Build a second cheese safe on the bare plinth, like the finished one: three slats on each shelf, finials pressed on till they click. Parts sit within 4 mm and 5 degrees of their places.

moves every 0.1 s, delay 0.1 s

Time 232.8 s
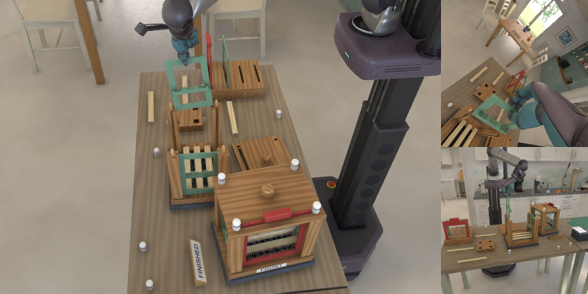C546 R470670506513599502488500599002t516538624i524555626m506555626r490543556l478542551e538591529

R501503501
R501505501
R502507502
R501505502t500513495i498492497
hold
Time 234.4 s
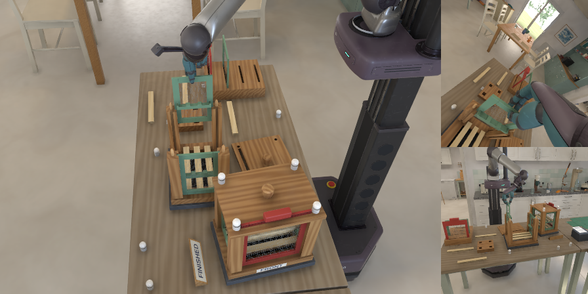C546 R475690505501600505488496599002t515537624i524554626m506554626r490543556l478542551e535596528

R502551501
R502547501
R502542501
R501531501
R501522501
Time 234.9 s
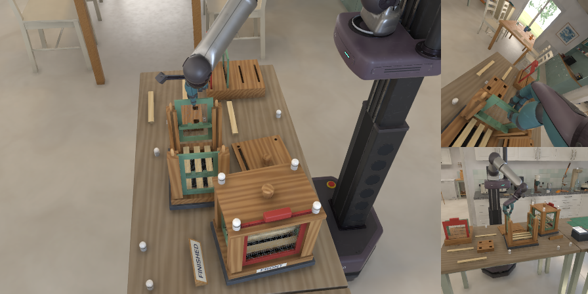C546 R475711505501600505488496599002t515537624i524554626m506554626r490543556l478542551e531609526

R501514501
R501510501
R501506501
hold
hold
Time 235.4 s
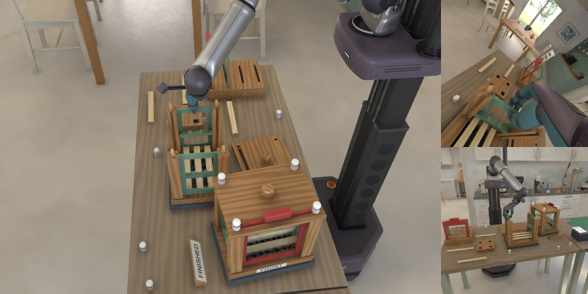C546 R475717505501600505488496599002t515537624i524554626m506554626r490543556l478542551e530612525

Rt501510497i498495498m500495497
R501499501t500504499i499498499m500498499
R501498501t500499500i500501500m500501500
R501496501t500497500i501503500m500503500
R501492501t500495500i500505500m500505500
R501487501t500491500i501511500m500510500r500498504l501499504
R501480501t500494500i500508500m500508500r500499503l500499503
R501475502t500497500r500498507l501498506
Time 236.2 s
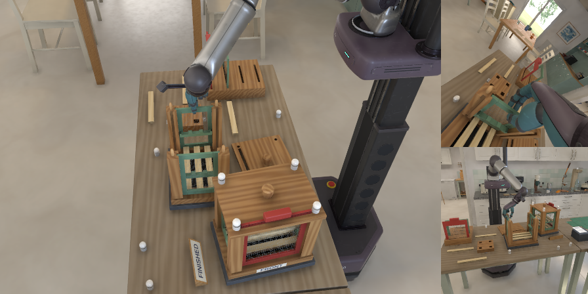C546 R475714505501600504488496599018t515530625i525563626m506563626r490542558l478541553e531609526

R501475502i499500500m500501500r500500504l500500503
R502481502r500500504l500500503
R501488501r500500502l500500502
Rr500500502
hold
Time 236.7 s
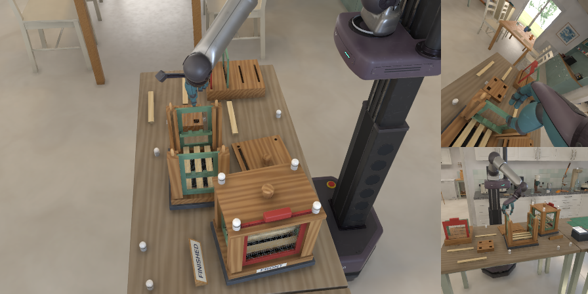C546 R475706505501600504488496599022t515528624i524565626m506565626r490541564l478540558e532604527

Rr500499502l501500501
hold
B500499500
Rl500499501 B505493500
B513481500
B521468499
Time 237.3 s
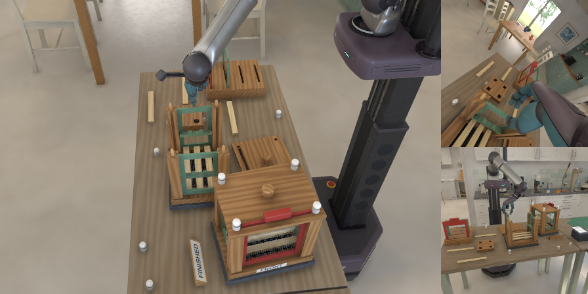C546 R474705506501600505488495599022t515528625i524565626m506565626r490540566l479539559e530604530

B527458499
B531453499
B531454499
B527460499
B520470500
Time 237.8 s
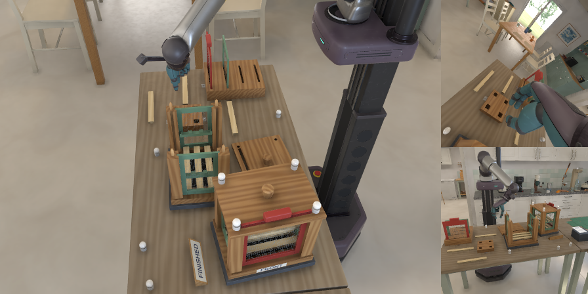C546 R456706530501600504488496599022t515528625i524565626m506565626r490540566l479539560e512604552

B512482500
hold
hold
hold
hold
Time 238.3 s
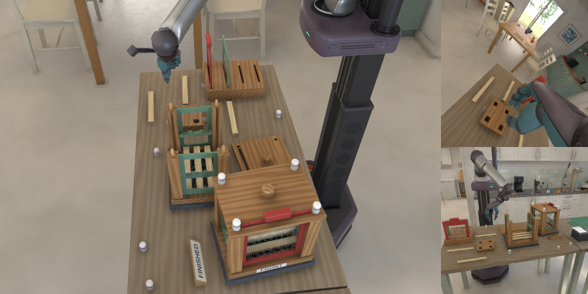C546 R452705535501600504488496599022t515528625i524565626m506565626r490540566l479539560e509604556

hold
hold
hold
hold
R501489501t500497500i500503500m500503500
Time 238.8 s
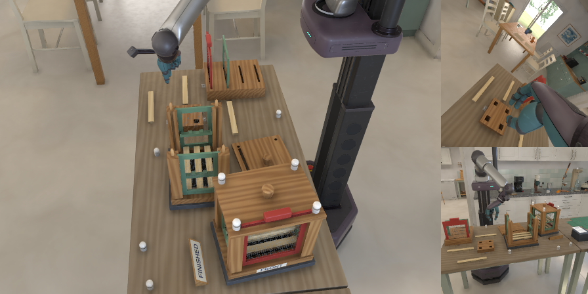C546 R452705535501600504488496599022t515528625i524565626m506565626r490540566l479539560e509604556

R500480503500498500500t500495500i500506500m500505500
R496480509500492500500i500505500
R493489515499485499500
R489503519499480499500
R488514521499478499500
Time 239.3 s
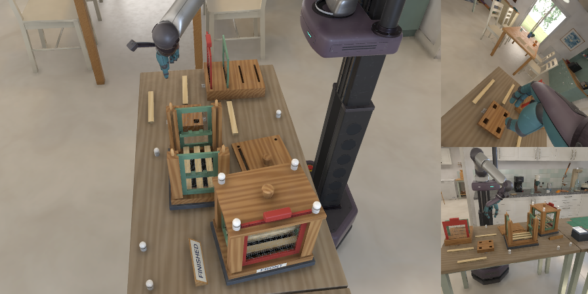C546 R450700538501600504477496597031t515524624i524570626m506570626r490540566l479539560e510599561

R487522521499477500500
R487525522499476500500
R487527522499476500500
R488527522499476500500
R488528521499477500500
